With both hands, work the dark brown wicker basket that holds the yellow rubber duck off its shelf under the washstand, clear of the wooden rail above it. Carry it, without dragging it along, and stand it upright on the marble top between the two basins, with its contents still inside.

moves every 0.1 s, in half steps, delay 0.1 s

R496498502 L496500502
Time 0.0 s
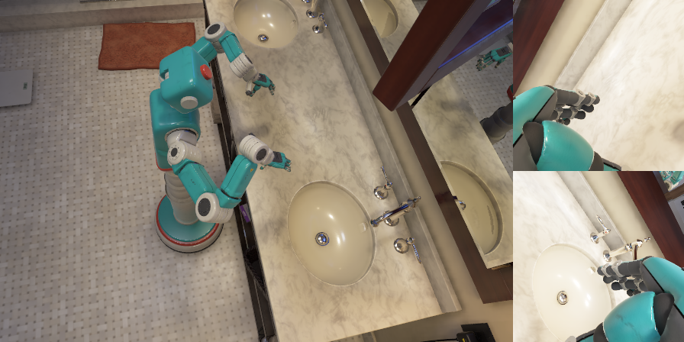C564 R535739369500600500598500520063t510492581i514569582m503570583r492570580l481569568e490736333 L528753447500600500402500480064t510508581i514431582m503430583r492430580l481431568e488733490

hold
R497498503500498500500
R500498504499494498500
R501498506497490499500
R501496508497488499500e514502507
R503496512499484498500e519506509
R506498513499480498500e522510510
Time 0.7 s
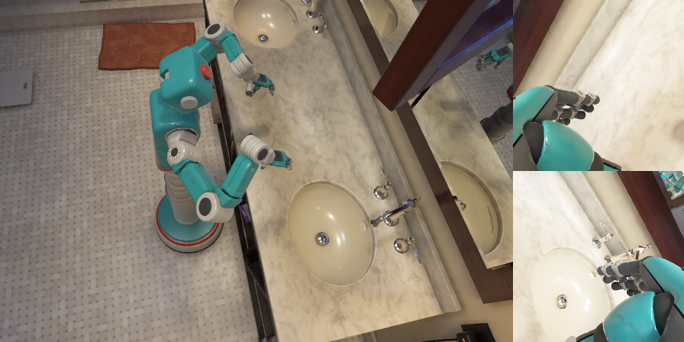C564 R536739370500600499596500528063t510492581i514569582m503570583r492570580l481569568e492737334 L528753447500600500402500480064t510508581i514431582m503430583r492430580l481431568e488733490

R506498513499476498500e522512510
R506498513501474497500e522514510
R507500512503472497500e522518510
R509504511505472496500e522522510
R510506509507470495500e524532511
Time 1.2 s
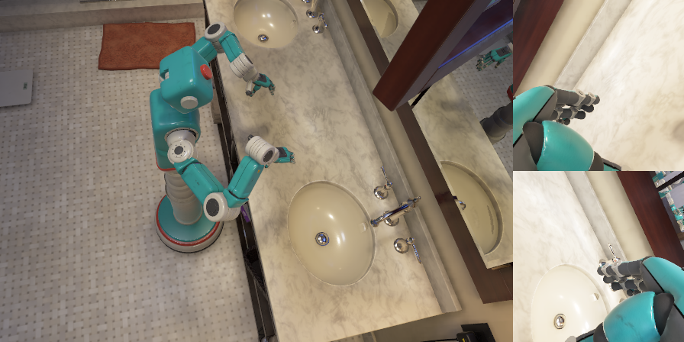C564 R538739373503600500587497549063t510492581i514569582m503570583r492570580l481569568e497741336 L528753447500600500402500480064t510508581i514431582m503430583r492430580l481431568e488733490

R510510504508470494500e524538511
R512516497511470495500e520540511 Le502502499
R513520490515472496500e513544510
R513526484517474495500e508550508
R511532476521478493500e503556507
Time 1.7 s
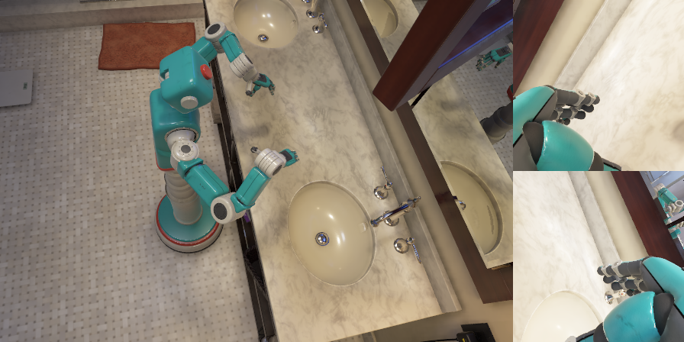C564 R542743372506599512571487569063t510492581i514569582m503570583r492570580l481569568e500752338 L528753447500600500402500480064t510508581i514431582m503430583r492430580l481431568e488733490

R509540466523484492500e499560507
R505548455523488492500e492562506
R501554445521494493500e482560503
R495560437520500491500e474556500
R486564432520504491500e465554500
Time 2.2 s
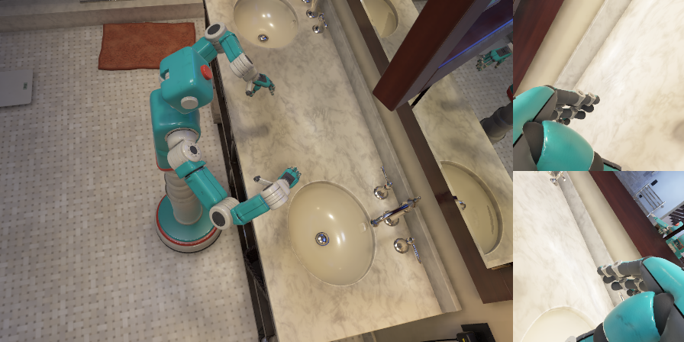C564 R545755361509594533561469573063t510492581i514569582m503570583r492570580l481569568e496768338 L528753447500600500402500480064t510508581i514431582m503430583r492430580l481431568e488733490

R477568425516510491500
R469568422512514493500
R460566421510518493500
R451560421506520493500e447530494
R445554423501520493500e444522491
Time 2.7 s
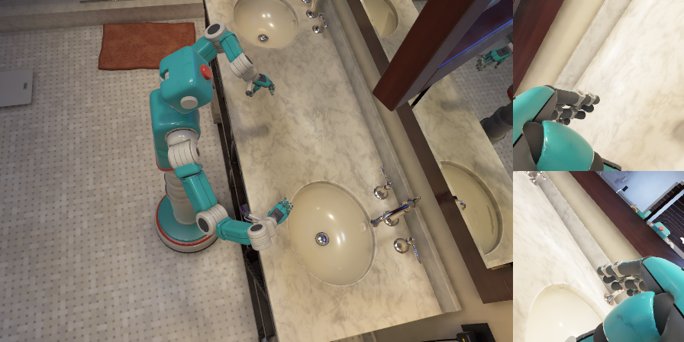C564 R539773341521588544566455560063t510492581i514569582m503570583r492570580l481569568e484779338 L528753447500600500402500480064t510508581i514431582m503430583r492430580l481431568e488733490

R441548427498520494500e447516492
R438542435496520495500e449512493
R438532442495520498500e452508494
R443526448493518499500e459504496
R449518457493514499500e466500497
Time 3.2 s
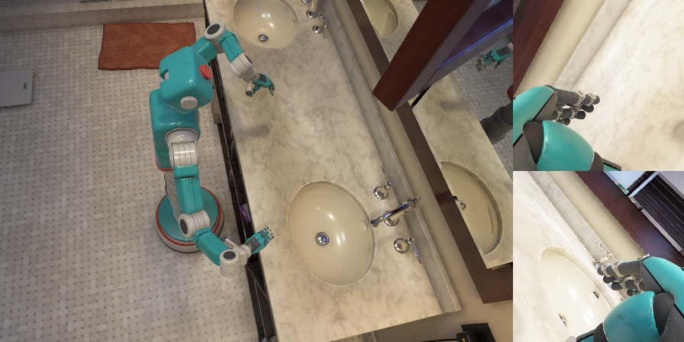C564 R524784323532587537574453548063t510492581i514569582m503570583r492570580l481569568e470783336 L528753447500600500402500480064t510508581i514431582m503430583r492430580l481431568e488733490

R455512467493512499500e472498497
R464508476495510498500e478498499
R476504484496506500500
R485502491
hold
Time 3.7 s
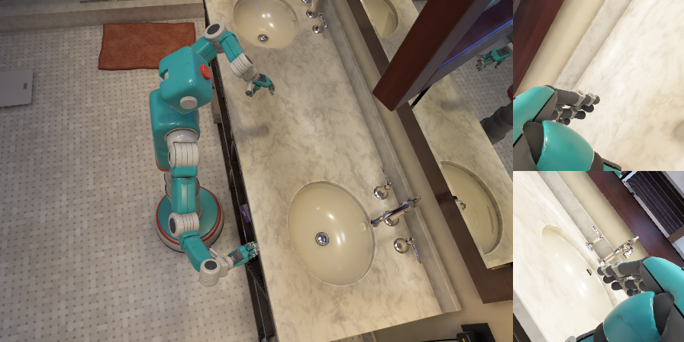C564 R515787315536589529577454544063t510492581i514569582m503570583r492570580l481569568e465782336 L528753447500600500402500480064t510508581i514431582m503430583r492430580l481431568e488733490

hold
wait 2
R497498503
R495496504
hold
hold
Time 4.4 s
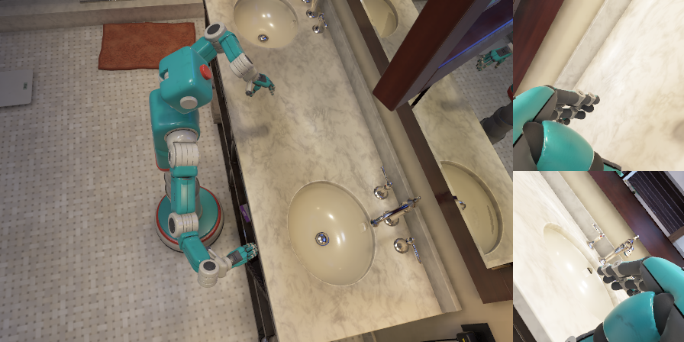C564 R515787315536589529577454544063t510492581i514569582m503570583r492570580l481569568e465782336 L528753447500600500402500480064t510508581i514431582m503430583r492430580l481431568e488733490

L499504498499508498500
L503508492497516497500m500501500r500501500
L505514487494522496500
L506518484493528494500t500498500i500501500l500501500
L507522480492532492500t500499500
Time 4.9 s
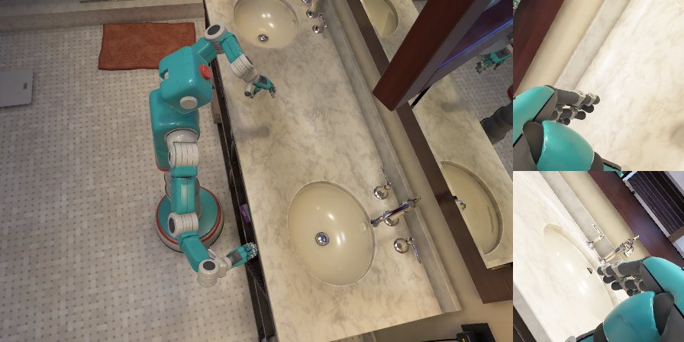C564 R515787315535589529577454544063t510492581i514569582m503570583r492570580l481569568e465782336 L530755445502600497400502492064t510508581i514431582m503431583r492431580l481431568e488736491

L506524478492534492500m500501500r500501500l500501500
L507524475492536492500
L507524475492536491500t500499500i500501500
L504526474491534489500
L502526473489534489500t500499501i500501501m500501500r500501500
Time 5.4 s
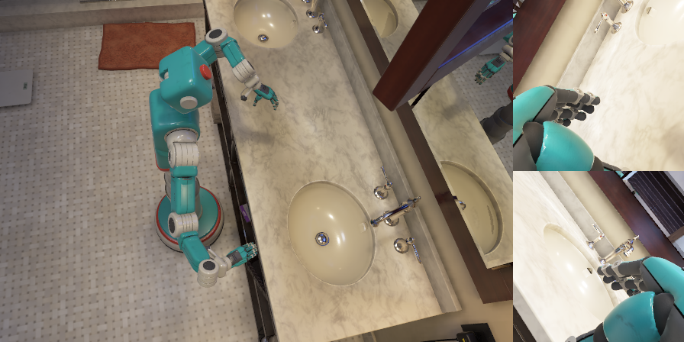C564 R515787315535589529577454544063t510492581i514569582m503570583r492570580l481569568e465782336 L532762438507599489403510524064t510506581i514432582m503432583r492432580l482433568e488743493

L503526471489534489500
L503526471489534489500m500501500r500501500
L500528470491532489500t500499500i500501500m500501500
L499530468490532487500t500499500i500501500r500501500l500501501
L496530465487532486500t500492502i500503501m500503501
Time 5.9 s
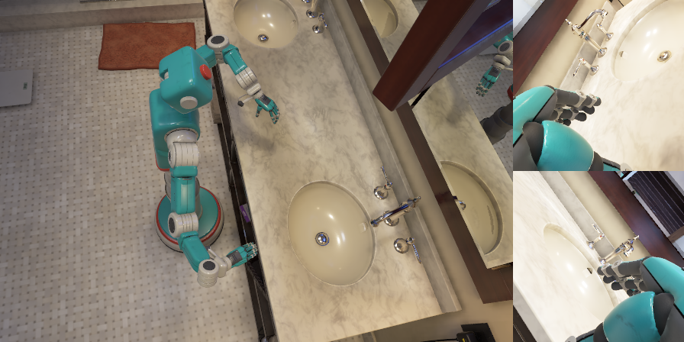C564 R515787315535589529577454544063t510492581i514569582m503570583r492570580l481569568e465782336 L533769429512597477416522550062t510505582i514434583m503433583r492433580l482433568e489752493

L495530463487532486500t500499500i500501500m500502500r500502500l500502501
L493532459487532486500t500493501i500503501
L491532458487530484500t500502499i500501499
L487534455488530481500t500490501i500503501m500503500r500501500l500501501e508528483
L486534452487528480500t500502499i500499499m500501500r500502500
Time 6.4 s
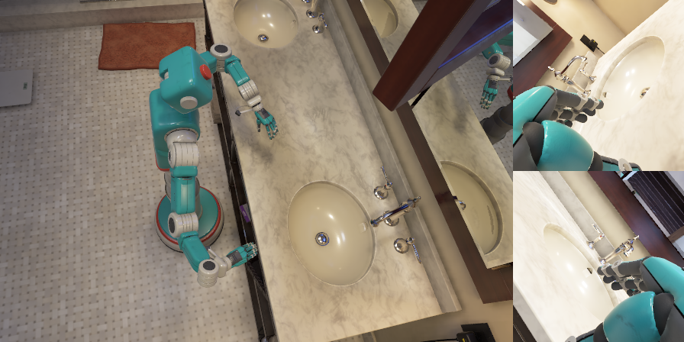C564 R515787315535589529577454544063t510492581i514569582m503570583r492570580l481569568e465782336 L533778418517591462438539568054t510500583i514438584m503435583r492435580l482435569e490760490

L482536447489526479500t500494500i500499500m500502500
L476538443488526477500t501484499i500506501m500505500r500502500l500502501
L471540436489524474500t500500499i500499500m500501500
L465540432490522472500t500492499i500505500m500504500r500502500l500502501
L459540429492520471500t499511499i500497498m500499500
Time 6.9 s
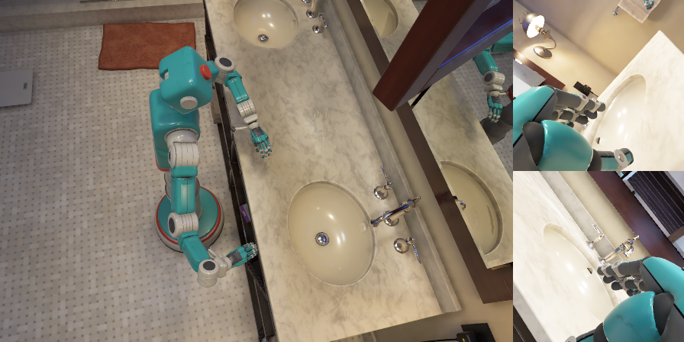C564 R515787315535589529577454544063t510492581i514569582m503570583r492570580l481569568e465782336 L528788402525582449465557575041t510490583i514440585m503440583r492437580l482437570e492772481

L454542424493516468500t500508499i500497498m500501500r500502500l500502501
L448542420497512467500t500508500i500495498m500499500
L444540420500508465500t500502500i500496498m500501500r500502500
L444536426504504468500i500497498
L448530433505502472500i500497498l500501500
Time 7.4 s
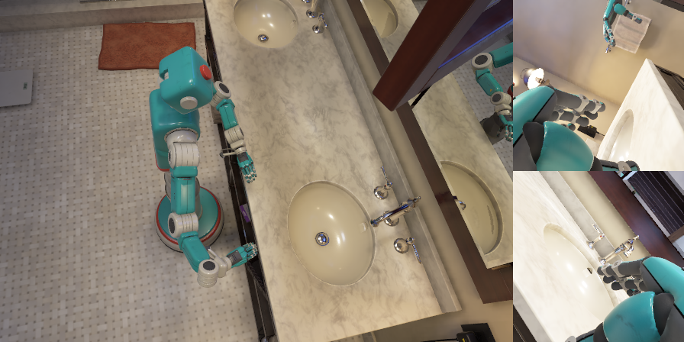C564 R515787315535589529577454544063t510492581i514569582m503570583r492570580l481569568e465782336 L516799381541571443493565576047t510498582i513440585m503440583r492440580l482439571e484791464

L456520449506500478500i500497498
L471512467504498485500i500497498
L485506485503498492500i501497498
L494502496t500494500i500496499m500502500
Lt501479497i500504500m500506499
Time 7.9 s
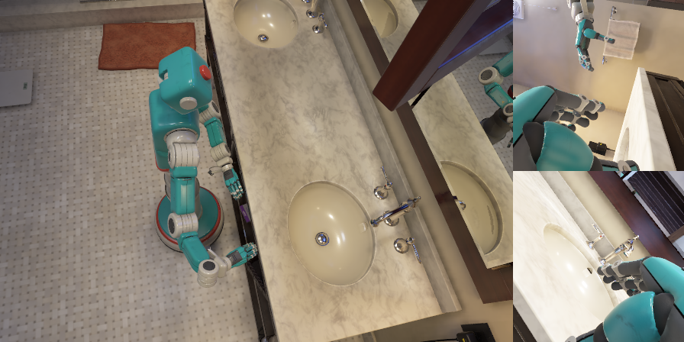C564 R515787315535589529577454544063t510492581i514569582m503570583r492570580l481569568e465782336 L509803371552567446502562578047t510497582i514440585m503441583r492441580l482440571e478797455

Lt500501500i500497498m500499500
Li500496498m500498500
Li501494498
L497498503i500496498
L495498504i500497498
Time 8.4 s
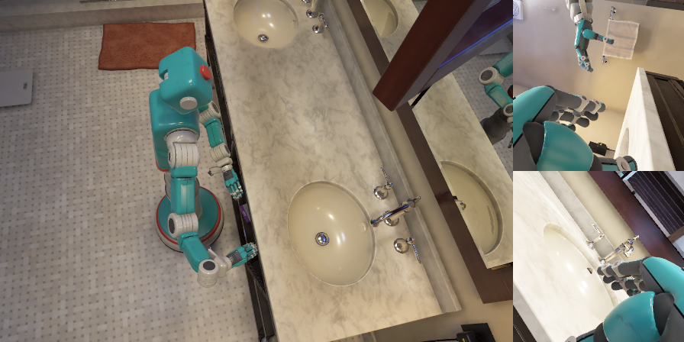C564 R515787315535589529577454544063t510492581i514569582m503570583r492570580l481569568e465782336 L509803371551567446502562578045t510496582i514440585m503441583r492441580l482440571e478797455

Li500497498
Lt501484499i500501500m500504500
Lt502468493i500510501m500509499
Lt500503500i500494498m500499500
R499500503 L498500501i501493498
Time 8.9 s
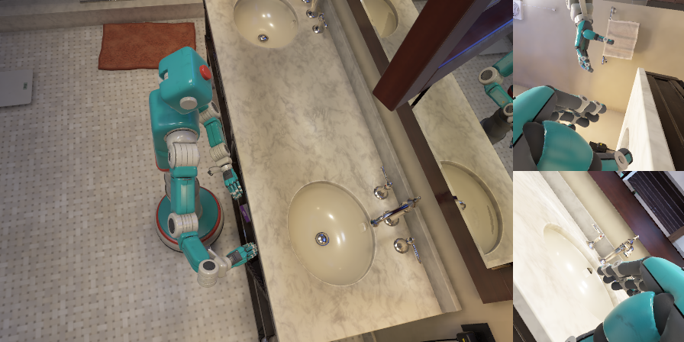C564 R515787315535589529577454544063t510492581i514569582m503570583r492570580l481569568e465782336 L508803371551567446501562578020t511477580i513446585m503447582r492441580l482440571e478797455

R499508503e502510499 L498508501i501492498e501510497
R496518502e504522500 L496518502i500496498e501522497
R496526502e504532500 L496528502i500497498e501534497
R499536503e504538500 L498536501i500497498e501542497
R499544503e505544502 L499544503t500494500m500502500e498548496
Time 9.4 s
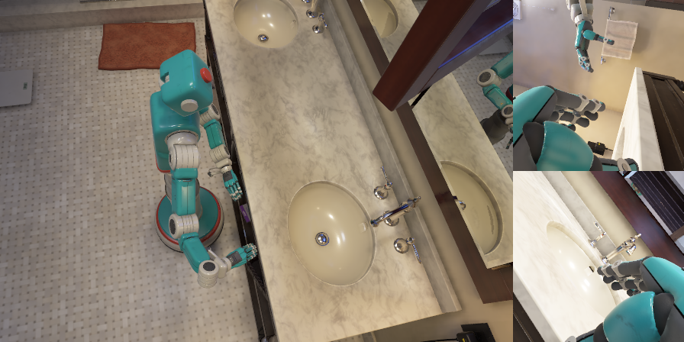C564 R515792315535589529577455544063t510492581i514569582m503570583r492570580l481569568e465789336 L508808371551567446501562578046t510496582i514440585m503441583r492441580l482440571e477803455

R496552502e506548504 L499552503t501476496i500506500m500507499e497550497
R496554502e504548505 L496554502t503462486i500517500m500511498e497548497
R497546503e503544503 L496548502t500509500i500495498m500497500e499546498
R499538503e504540500 L496540502i500490497m500493501e501544497
R498538501e504540500 L498538501t499516505i500496498m500496501e503544497
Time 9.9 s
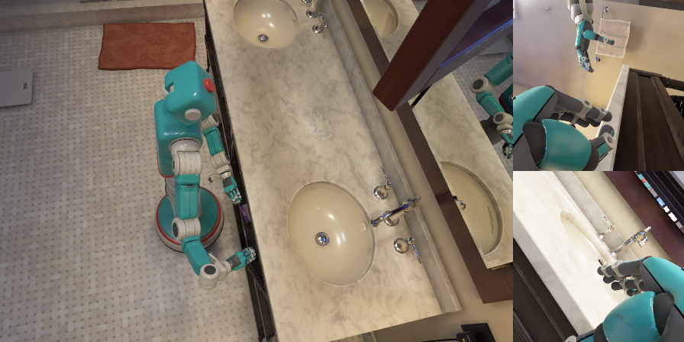C564 R515805315535589529577454544063t510492581i514569582m503570583r492570580l481569568e466801337 L508821371551567446501562578022t511479581i514447585m503446582r492441580l482440571e476816455

R498540501e504542500 L498540501498500501500t499507500i500501498r500504500l500503501e503544497
R498540501e504542500 L498540501t500506500i500498499m500499500r499500500l501500500e504544498
R497540503e504542500 L498542501r500499500l500499500e501546497
R497542503e503544501 L498544501e501546497
R498540501e504542500 L499542503m500499500e501546497
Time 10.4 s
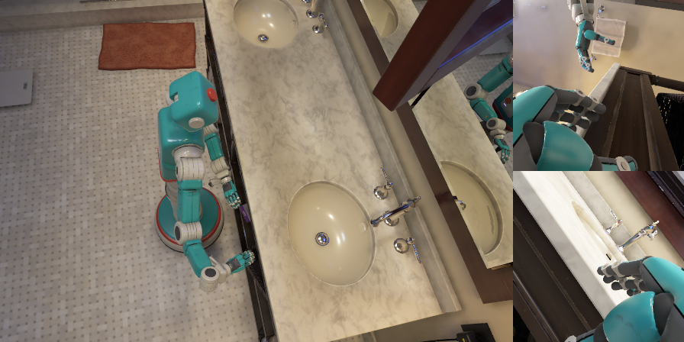C564 R515817315535589529577454544063t510492581i514569582m503570583r492570580l481569568e467812337 L508832371551567446501563578044t510496583i514442583m503442583r492441580l482440572e476828455

R498540501e504542500 L497540503e502546499
R498542501e504544500 L496542502e501546497
R497542503e504544500 L498542501e503546497
R497542503e504544500 L498540501e503546497
R498542501e504544500 L498542501e503546497
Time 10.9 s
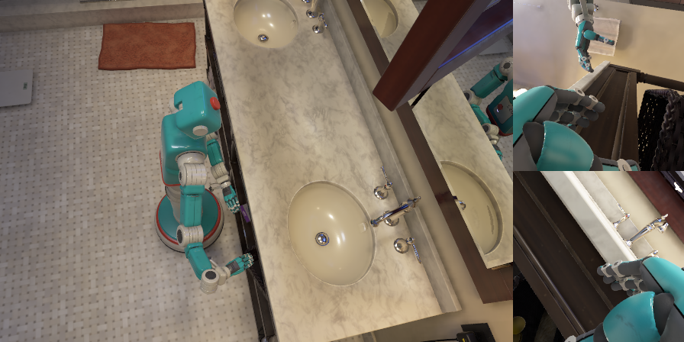C564 R515828315536589529577454544063t510492581i514569582m503570583r492570580l481569568e467824337 L508844371551567446501563578046t510497583i514441583m503442583r492441580l482440572e476841454

R498542501e504544500 L498544501e501546497
R498540501e504542500 L498542501e501546497
R496540502e504542500 L498540501e501546497
R496540502e504542500 L499540503e501546497
R499538503e504542500 L497538503e502546499
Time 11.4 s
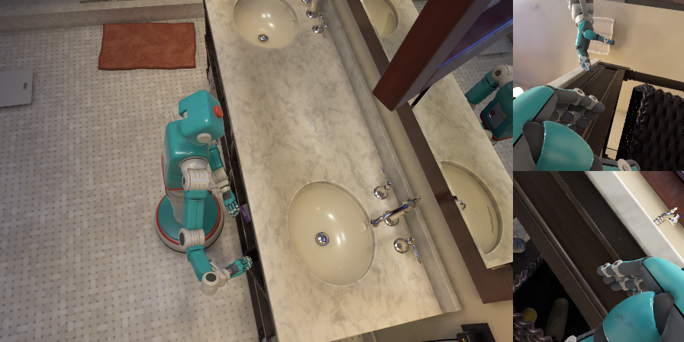C564 R515840315536589529577454544063t510492581i514569582m503570583r492570580l481569568e468835338 L508855371551567446501563578046t510497583i514441583m503442583r492441580l482440572e476853454

R499532503e506540499 L496532502e506544498
R498522501e506532498 L498524501e505536496
R496512502e504518498 L498512501e503522497
L498504501501500497500e501506497
hold
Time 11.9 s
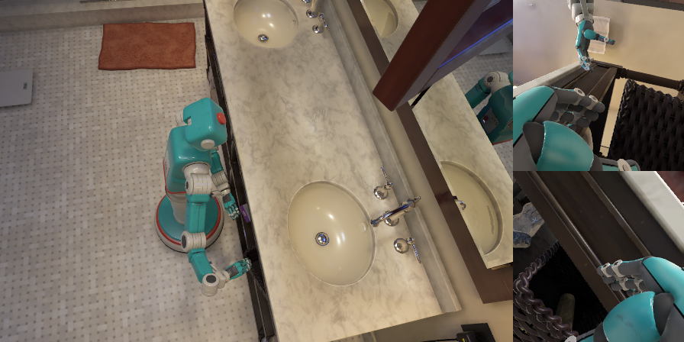C564 R514846315536589529577454544063t510492581i514569582m503570583r492570580l481569568e469842337 L508861371551567446501563578046t510497583i514441583m503442583r492441580l482440572e477861454

L498500501500500500500
hold
hold
R505510502t500509501i500491501m500491500r500491500l500493504
R512522503t500512501i500488501m500488500r500488500l500491504e494500501
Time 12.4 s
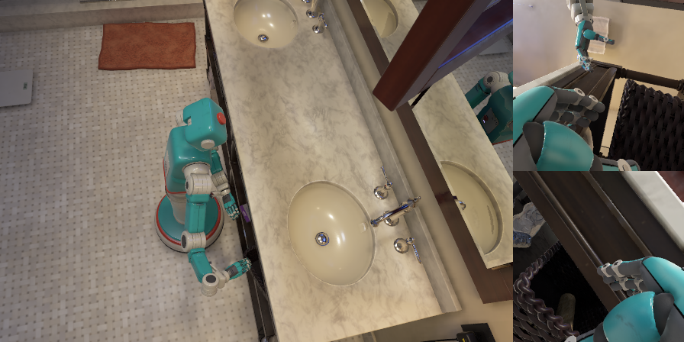C564 R515847315536589529577454544063t510494582i514567583m503568583r492568580l481567569e469842338 L508861371552566446501562578046t510497583i514441583m503442583r492441580l482440572e477861454

R515530504t500508500i500493500m500496500r500494500l500496502e489498500
R516534506t500512500i500495500m500499500r500496500l500497501e492500501
R520538507t500502500i500498500m500497500r500497500l500497501e502504504
R524544509501500502500t501515499i500492500m500493500
R525550513t500497500i500500499m500496500
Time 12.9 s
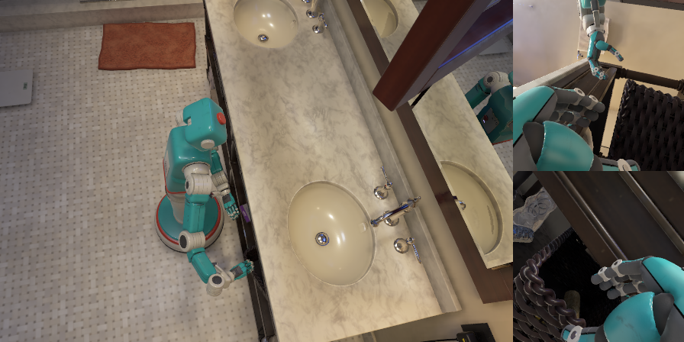C564 R520857316535589530578455544037t510509582i514555583m503558583r492558580l481559572e468843338 L508861371552567446501562578046t510497583i514441583m503442583r492441580l482440572e476861454

R524552516501500502500m500499500
R522546517
R518538516
R514528513
R511520511
